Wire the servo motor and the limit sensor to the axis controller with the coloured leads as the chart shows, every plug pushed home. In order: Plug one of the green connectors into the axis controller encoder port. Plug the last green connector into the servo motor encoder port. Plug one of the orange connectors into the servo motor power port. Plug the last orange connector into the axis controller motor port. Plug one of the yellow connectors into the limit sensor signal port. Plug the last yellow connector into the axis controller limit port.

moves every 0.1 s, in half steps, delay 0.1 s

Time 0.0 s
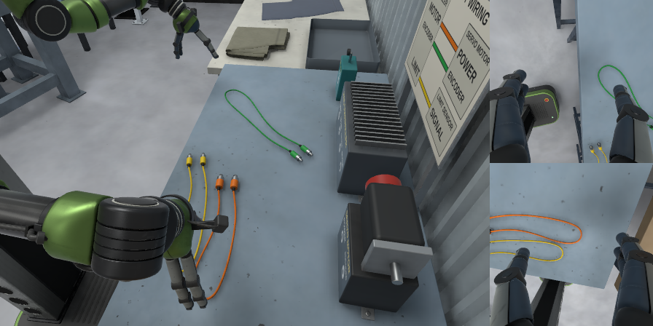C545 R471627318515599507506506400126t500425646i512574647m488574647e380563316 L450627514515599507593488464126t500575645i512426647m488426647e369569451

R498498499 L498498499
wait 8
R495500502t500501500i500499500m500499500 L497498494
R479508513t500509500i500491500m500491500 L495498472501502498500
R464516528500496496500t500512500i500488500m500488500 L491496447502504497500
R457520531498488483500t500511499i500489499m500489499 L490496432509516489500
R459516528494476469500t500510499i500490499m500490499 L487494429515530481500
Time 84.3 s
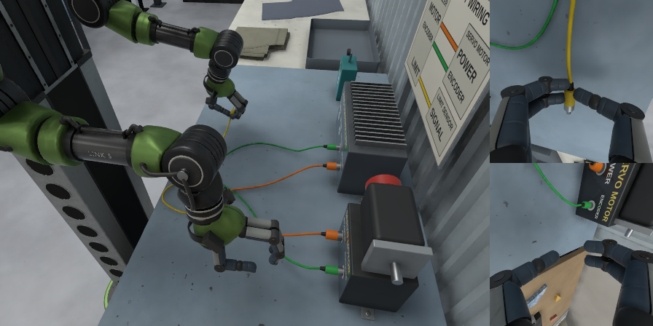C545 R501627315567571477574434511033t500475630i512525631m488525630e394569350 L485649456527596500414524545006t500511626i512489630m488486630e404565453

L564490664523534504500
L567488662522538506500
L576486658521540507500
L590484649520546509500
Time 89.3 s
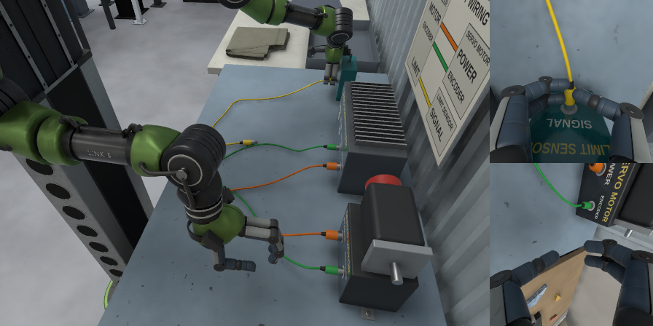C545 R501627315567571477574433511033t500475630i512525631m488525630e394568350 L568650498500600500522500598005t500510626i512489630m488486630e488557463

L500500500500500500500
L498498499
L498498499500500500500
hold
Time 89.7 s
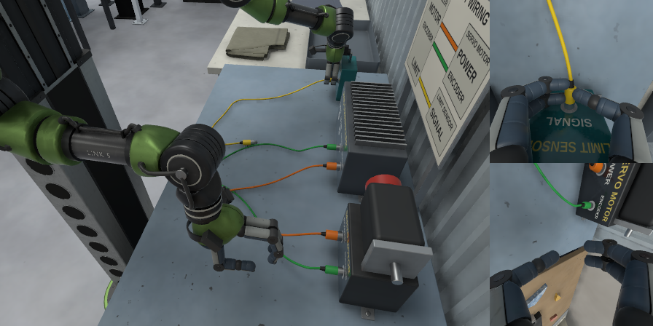C545 R501627315567571477574434511033t500475630i512525631m488525630e394568350 L568649498500600500522500598005t500510626i512489631m488486630e488558463

hold
hold
L496496500501502498500
L491496500
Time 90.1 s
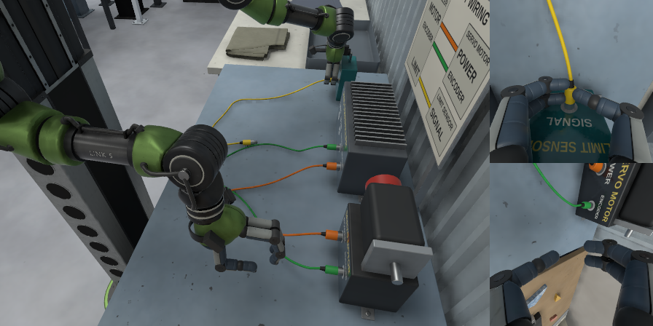C545 R502627315567571477574434511033t500475630i512525631m488525630e394568350 L568649498500600500522500598005t500510626i512489631m488486630e487558463

hold
L491498500
hold
hold
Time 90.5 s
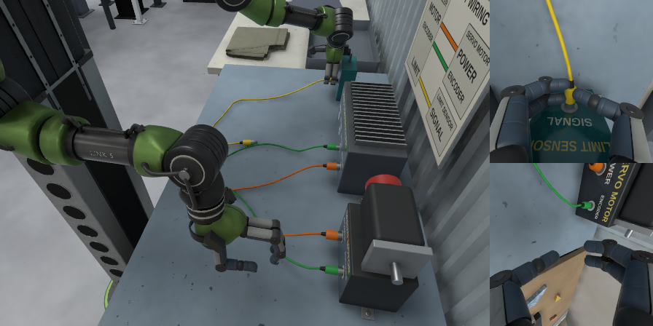C545 R502628315567571477574434511033t500475630i512525631m488525630e394568350 L568649498501600500523500597005t500510626i512489631m488486630e486559463

L496496500
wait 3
Lt500490494i500510494m500511494
L496498500t500496498i500504498m500505498
Lt500501500i500499500m500499500
Lt500502500i500498500m500498500
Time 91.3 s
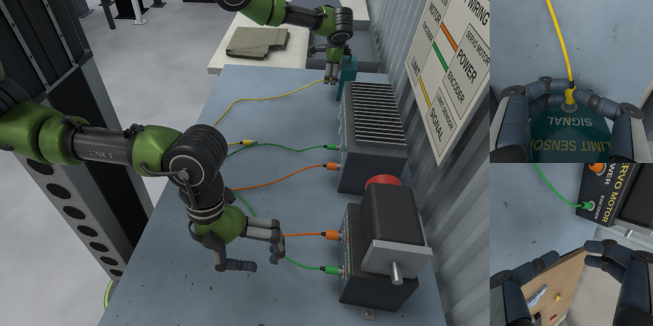C545 R502628315567571477574434511033t500475630i512525631m488525630e393568350 L568649498501600500523500597005t500510626i512489631m488486631e486559463

Lt500503500i500497500m500497500
Lt500504500i500495500m500496500
Lt500510502i500490500m500492500
Lm500495500
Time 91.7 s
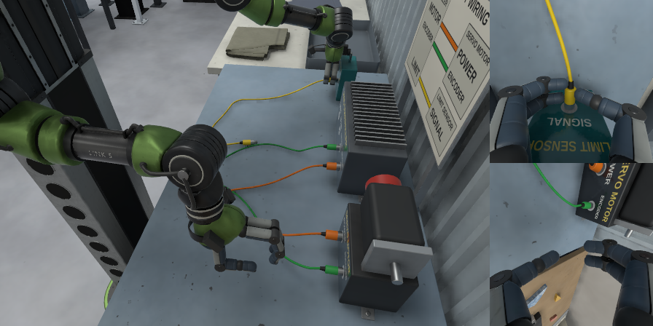C545 R502627315567571477574434511033t500475630i512525631m488525630e394568350 L568649498500600500523500597011t500513626i512486631m488483631e486559463

Lt500507503
Lt500504502
L497496498
L484482500
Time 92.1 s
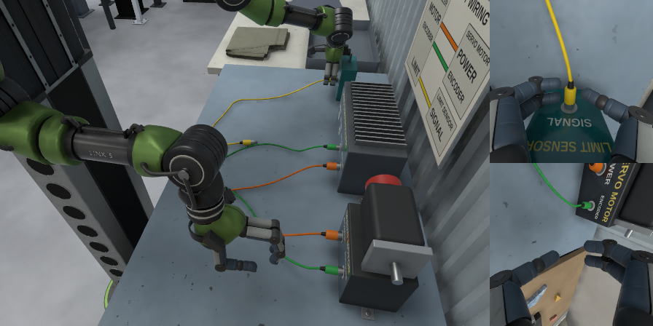C545 R502628315567571477574434511033t500475630i512525631m488525630e394568350 L568649498501600500523500597028t500523629i512478631m488478631e486559463

L465462501
L435450493502498492500
L405450477505498482500
L387456457511496465500
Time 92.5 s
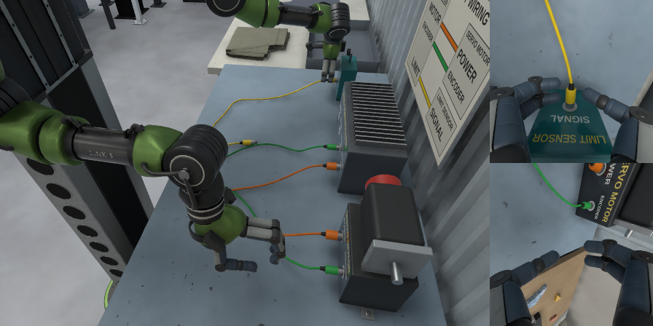C545 R502628315567571477574434511033t500475630i512525631m488525630e394568350 L563644498502600501523499597028t500523629i512478631m488478631e473565460

L381464442517494450500t500499500i500501500
L383470430518492435500
L389474424519492426500
L391478413515492421500
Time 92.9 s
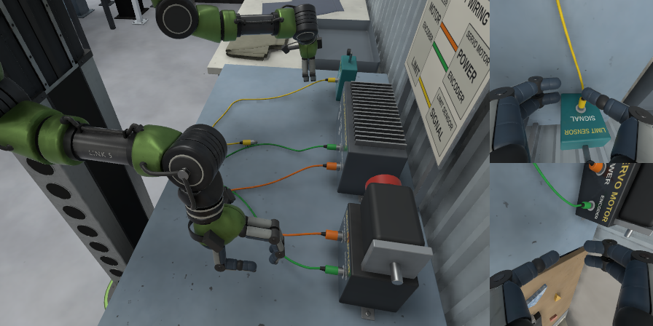C545 R501627315567571477574434511033t500475630i512525631m488525630e394568350 L545639489528595510517485597027t500523629i512478631m488478631e439572452

L386480404507494422500
L383486393497496432500
L382492388486498448500
L386498385475498475500
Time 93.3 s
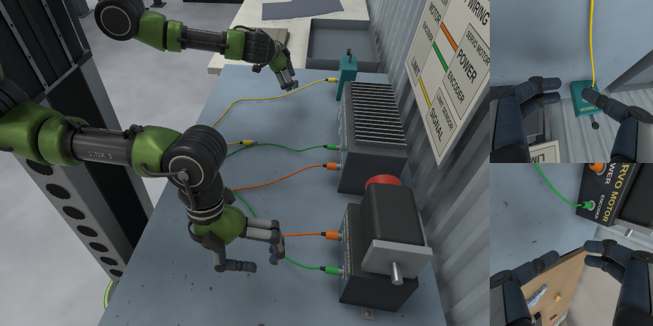C545 R502628315567571477574434511033t500475630i512525631m488525630e394569350 L531636477559579516506476597027t500522629i512479631m488478631e415569453

L387506386467498502500
L397512389464498532500
L404518393466496557500
L415518397471496571500
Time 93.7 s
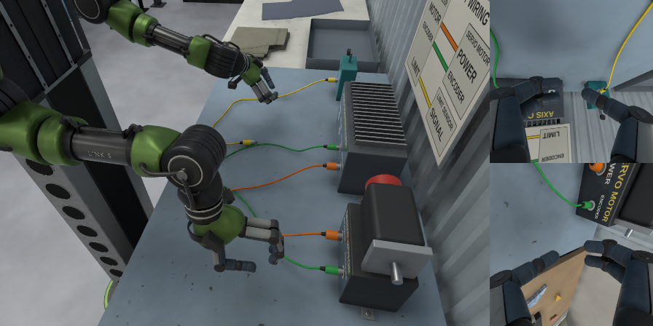C545 R501627315567571477574434511033t500475630i512525631m488525630e394569350 L514636459563577507502490599027t500522629i512479631m488478631e403563466

L423520404480496581500
L436516414490496579500
L444514425497496574500
L450514433502496561500
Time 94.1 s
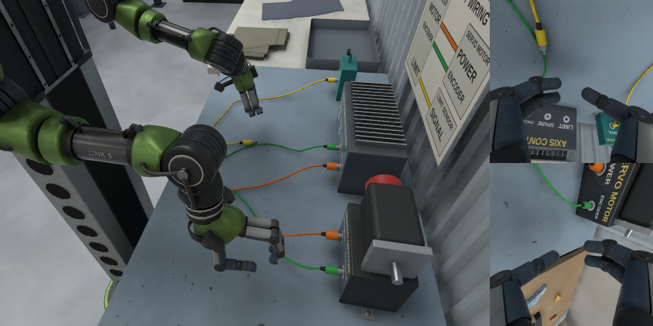C545 R501627315567571477574434511033t500475630i512525631m488525630e394569350 L501640444530595498500502600027t500522629i512479631m488478631e410566468

L454514440504496546500
L459518450504498530500
L468522459
L476518473
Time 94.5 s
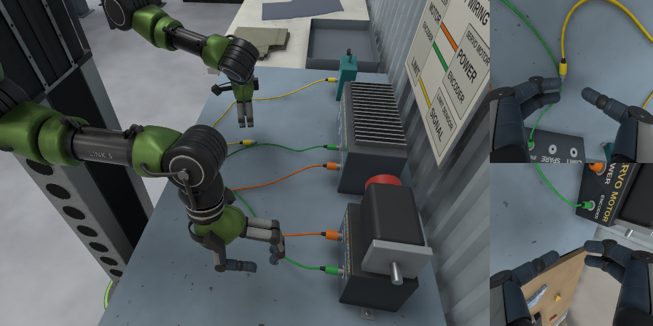C545 R502628315567571477574434511033t500475630i512525631m488525630e394569350 L492642433502600500498500600027t500522629i512479631m488478631e423570464

L487512486
L494506494
hold
hold
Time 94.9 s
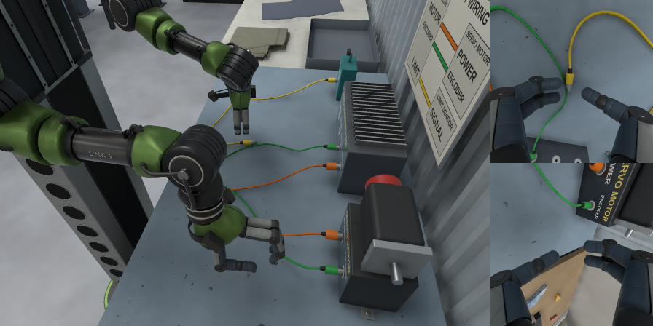C545 R502628315567571477574434511033t500475630i512525631m488525630e394569350 L490644431500600500498500600027t500522629i512479631m488478631e424570464

hold
hold
L501528498488500500500
L505556496478500499500
L504576497470498499500
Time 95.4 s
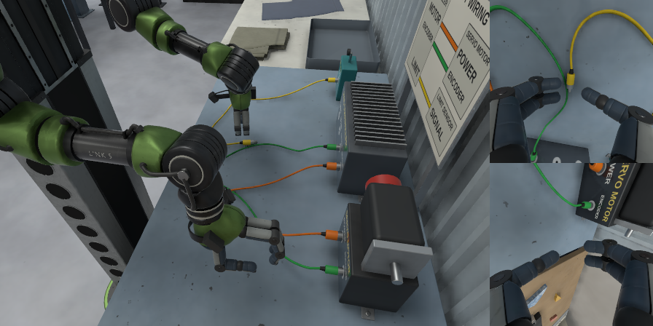C545 R502628315567571477574434511033t500475630i512525631m488525630e394569350 L491648430500600496498504600027t500522629i512479631m488478631e423570464

L501578498469498498500
L500566500476500498500
L500552500
L500532500494500499500
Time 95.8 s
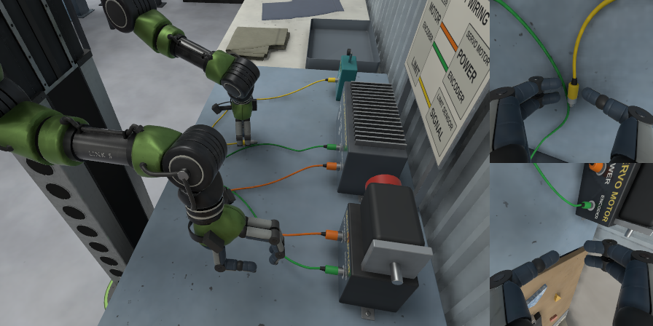C545 R502628315567571477574434511033t500475630i512525631m488525630e394569350 L491659430500598482498518598027t500522629i512479631m488478631e421570462

L500518500
hold
Lt500501501
L498504499
Lt500497501i500505500m500505500
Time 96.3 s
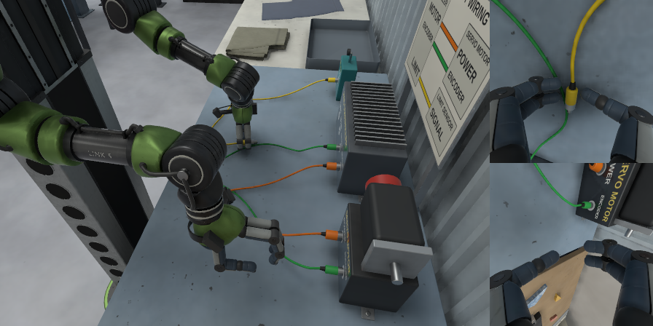C545 R501627315567571477574434511033t500475630i512525631m488525630e394568350 L491661430501598481497519598026t500521628i512479631m488478631e422570462

hold
Lt500497501i500505500m500505500
Lt500497502i500505500m500505500
Lt500497502i500505500m500505500
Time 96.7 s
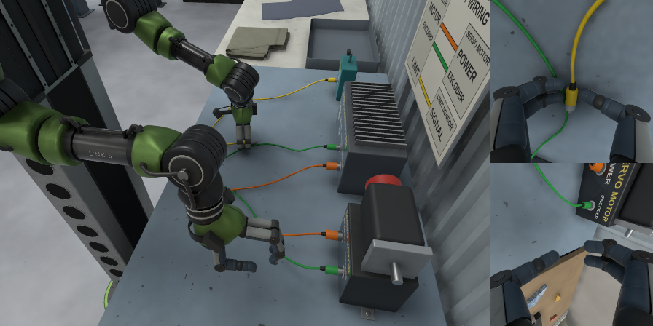C545 R502628315567571477574434511033t500475630i512525631m488525630e394569350 L491661430501598481498519598017t500517628i512484631m488483631e422570462

Lt500497501i500505500m500505500
Lt500502501i500505500m500500499
Li500505500m500500499
Lt500498499i500502499m500504498
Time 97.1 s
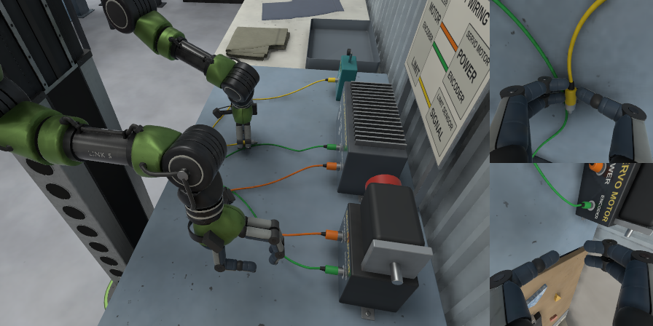C545 R501628315567571477574434511033t500475630i512525631m488525630e394569350 L491661429501598481498519598011t500515629i512489631m488485631e422570462

Lt500491496i500505496m500509496
Lt500486492i500509494m500513494
Lt500485490i500511493m500513493
L497494501
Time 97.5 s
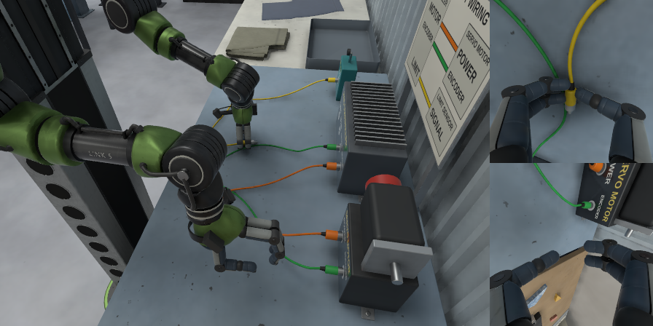C545 R502628315567571477574434511033t500475630i512525631m488525630e394569350 L491661429501598481498519598007t500513628i512490630m488487630e422570462

L497486501
L498470499t500487492
L500452500
L500450500
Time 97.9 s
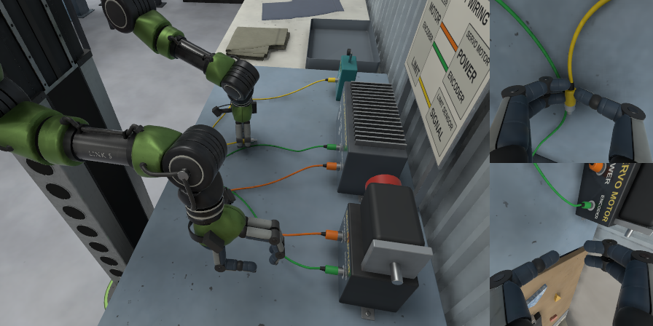C545 R502628315567571477574434511033t500475630i512525631m488525630e394569350 L491658429500598481498519598007t500512627i512490630m488486631e421569463

L499464502
hold
hold
hold
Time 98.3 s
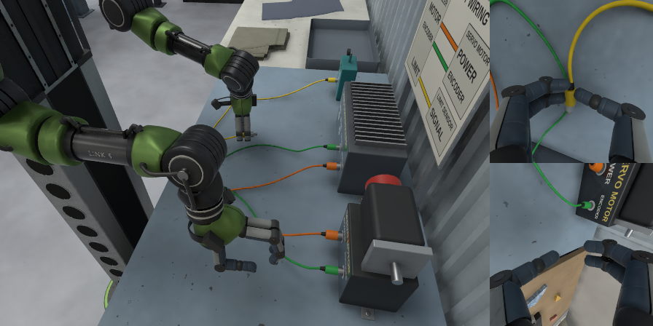C545 R502628315567571477574434511033t500475630i512525631m488525630e394569350 L491653430501598481498519598007t500512627i512490630m488486631e420569463

L500498500
hold
L505486503
L518466508498500495500
L534448517498502483500
L550440526496504466500
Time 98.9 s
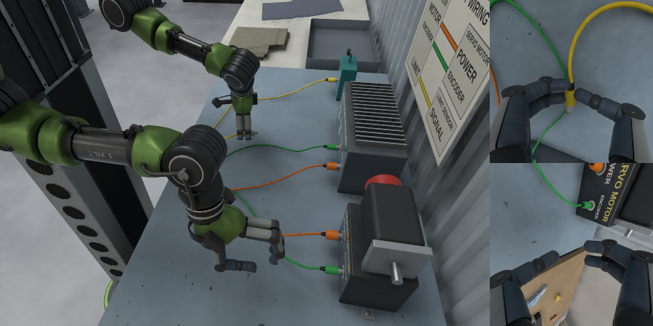C545 R502628315567571477574434511033t500475630i512525631m488525630e394569350 L492652430501598481498519598007t500512627i512490630m488486631e419569463

L568444538499506449500
L591452551504508436500
L614464562514512439500
L633478566525514456500
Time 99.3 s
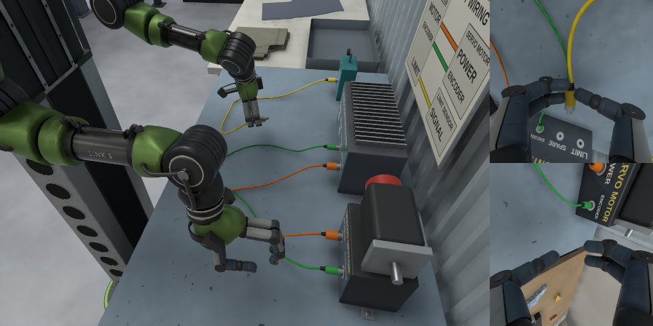C545 R502628315567571477574434511033t500475630i512525631m488525630e394569350 L502643435522595480505520598007t500512627i512490630m488486631e413567464

L644496563532516488500
L650514555534518521500
L644524542530518544500
L628528529524516555500
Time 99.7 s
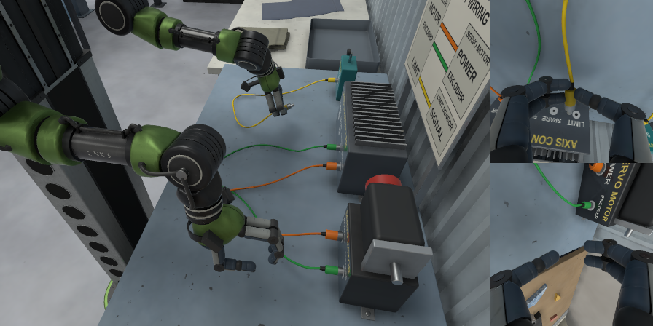C545 R501627315567571477574433511033t500475630i512525631m488525630e394569350 L526642446530595492516504599006t500512627i512490630m488486631e430571455

L609526515516512553500
L591524505510508543500
L577520497507506529500
L560516495
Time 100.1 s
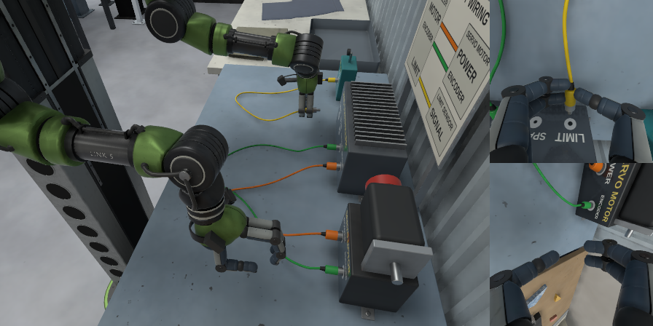C545 R502628315567571477574434511033t500475630i512525631m488525630e394569350 L542647449505600499522500598006t500512627i512490630m488486631e453571449

L542512494
L525508496
hold
hold
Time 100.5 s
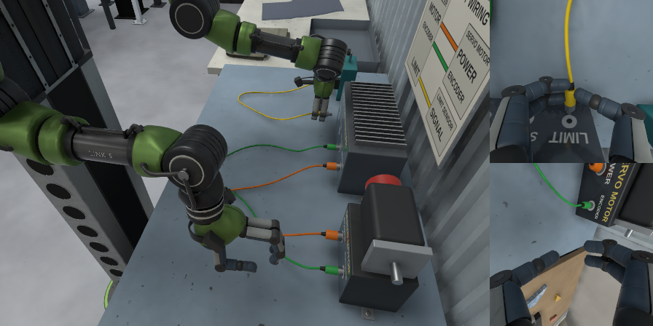C545 R502628315567571477574434511033t500475630i512525631m488525630e394568350 L551649448498600500524500597006t500512627i512490630m488486631e466568447

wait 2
L500498500
L503498499
L507498499
L510500499
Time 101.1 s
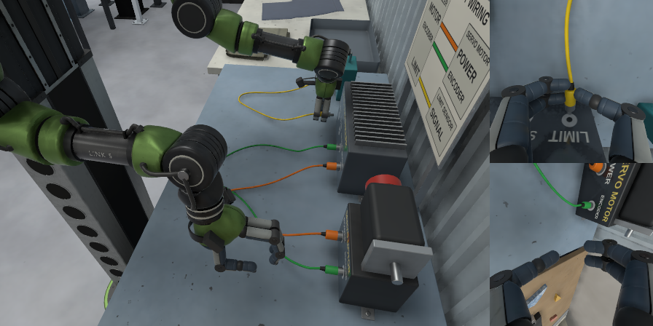C545 R502628315567571477574434511033t500475630i512525631m488525630e394568350 L551650448499600500524500597006t500512627i512490630m488486631e467567446

L513500498502500501500
L513500498
L511498497
L511498497
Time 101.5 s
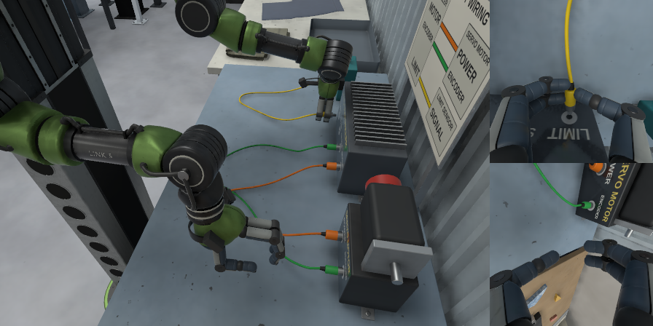C545 R502628315567571477574434511033t500475630i512525631m488525630e394568350 L553650447498600501524500597006t500512627i512490630m488486631e470566446

L511498497
L513498498
L513498498
L513498498
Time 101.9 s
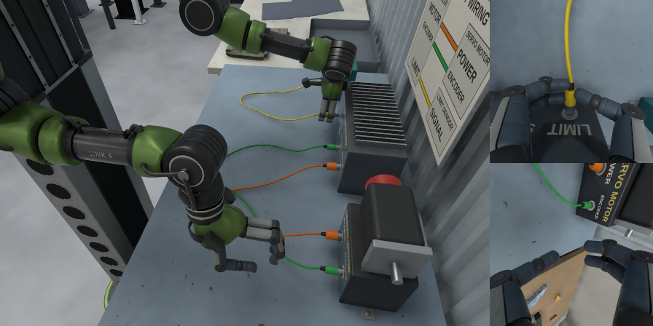C545 R502628315567571477574434511033t500475630i512525631m488525630e394568350 L555650447498600501524499597006t500512627i512490630m488486631e472566445

L514498496
L516498495
L518498496
L521496496
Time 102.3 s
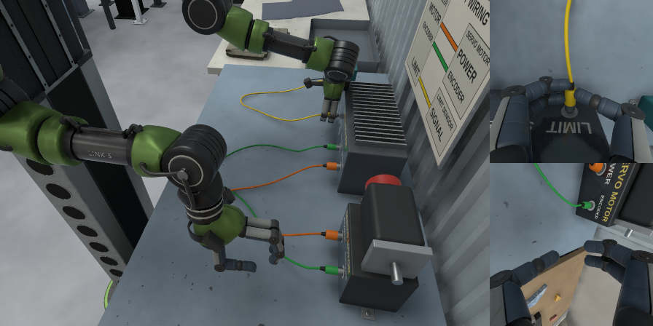C545 R501627315567571477574434511033t500475630i512525631m488525630e394568350 L556650447498600501523499597007t500512627i512490630m488486631e474565445

L523496497
L525496496
L524496495
L526496494
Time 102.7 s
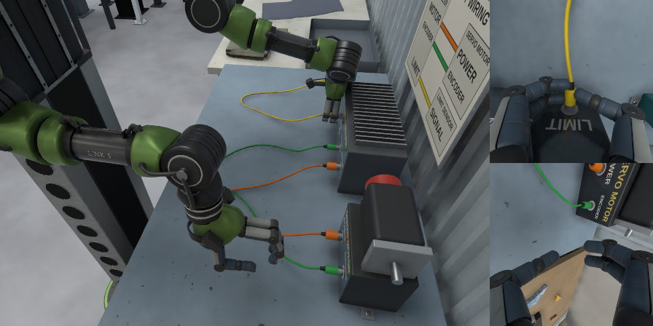C545 R501627315567571477574434511033t500475630i512525631m488525630e394568350 L558650447497600501524499597007t500512626i512490630m488486631e476564445

L500500500500500500500
L500498500
L500500500500500500500
hold
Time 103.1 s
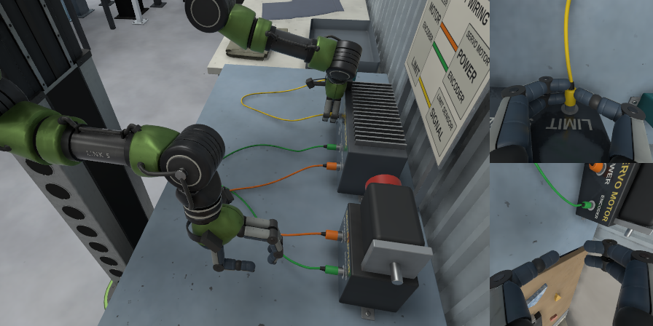C545 R501627315567571477574433511033t500475630i512525631m488525630e394569350 L558650447497600501524499597006t500512626i512490630m488486631e476564445

hold
hold
L498496499499500497500
L494498499
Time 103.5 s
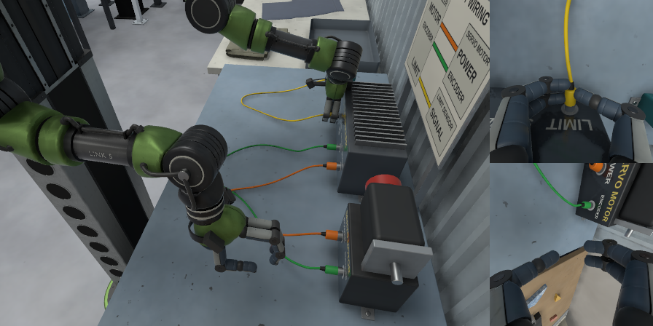C545 R502628315567571477574434511033t500475630i512525631m488525630e394569350 L558650447497600501524499597006t500512626i512490630m488486631e475564445

hold
L493498501
hold
hold
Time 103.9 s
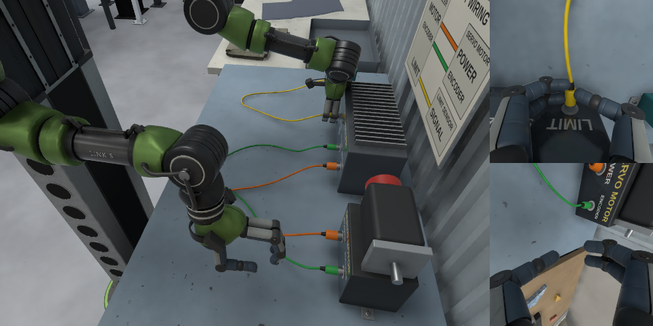C545 R502628315567571477574434511033t500475630i512525631m488525630e394568350 L557650447498600501524499597006t500512626i512490630m488486631e474565445

hold
L497498501
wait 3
L497498501
hold
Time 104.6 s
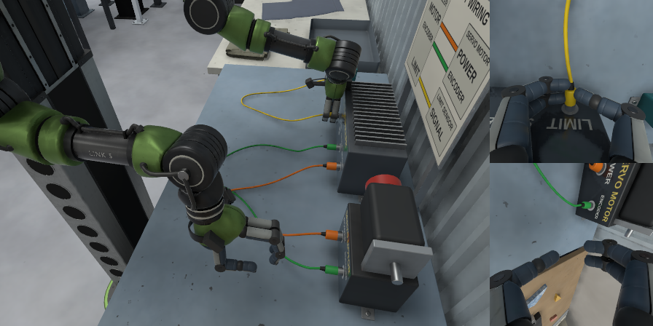C545 R502628315567571477574434511033t500475630i512525631m488525630e394568350 L557650447498600501523499597007t500512626i512490630m488486631e474565445

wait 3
Lt500490494i500508495m500511494
Lt500499499i500500498m500503497
Lt500509502i500491500m500494499
Lt500511503i500488501m500492500
Lt500512503i500489501m500491500
Lt500506502m500495501
Lt500502500i500498500m500498500
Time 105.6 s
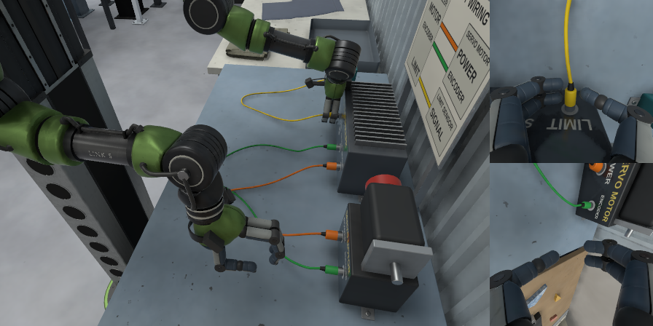C545 R502628315567571477574434511033t500475630i512525631m488525630e394568350 L557650447498600501523499597028t500523629i512478631m488478631e474565445

hold
L487486502
L469466506
L451454509500500488500
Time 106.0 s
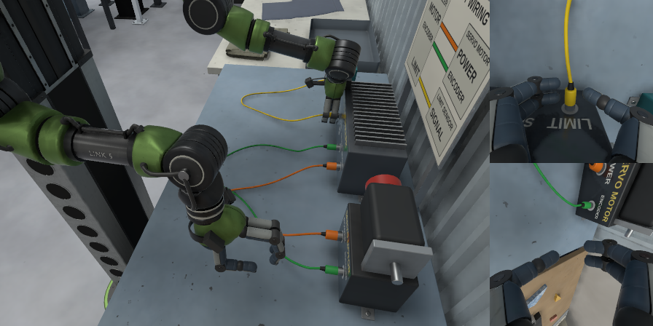C545 R502628315567571477574434511033t500475630i512525631m488525630e394568350 L557649447498600501523499597030t500524629i512477631m488477631e474565445

L441452511500500472500
L441460511499500453500
L446466511498500435500
L453470510497500423500
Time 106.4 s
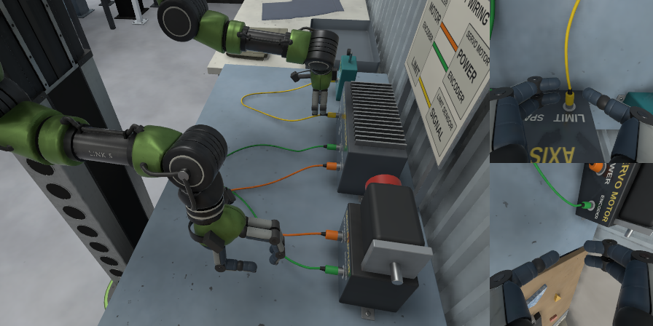C545 R502628315567571477574434511033t500475630i512525631m488525630e394568350 L549642448514599501523496597030t500524629i512477631m488477631e458570448

L457472508497500416500t500501500i500499500m500499500
L462472506499500412500t500509500i500491500m500490500
L464474503497500411500t500517512i500482512m500482512
L467474502497502416500i500485512m500485512
